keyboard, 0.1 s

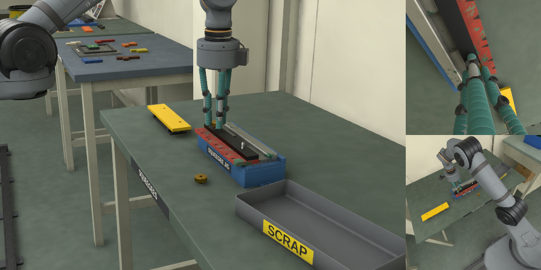R 35 379 1131, 0 100 0, -72 0 -69, 25. Base. Camera 467, 0 35 94, 100 0 0

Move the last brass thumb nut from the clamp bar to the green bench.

> r1 q12 x9
